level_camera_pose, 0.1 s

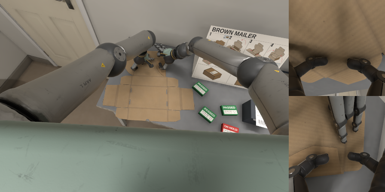R 94 720 585, -49 79 36, -11 -47 88, 34, tips 0 -24 127, 23 101 131, 0 28 130, -23 101 131. L -32 747 559, -9 99 14, -73 3 -68, 34, tips 0 28 125, 23 -103 129, 0 -24 128, -23 -100 131. Base. Head 3 66. Camera 747, 0 91 41, 100 0 0
R524680396451579536489453588034t500500500i500500500m500500500r500500500 L492687390491599514427503432034t500500500i500500500m500500500r500500500 B500500500 E500500

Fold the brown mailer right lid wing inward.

R523682397451579536490453588039t500496501i500502498r500502498 L491690388490599514427502432039t500501504i500502502m500498502r500501501 E499499
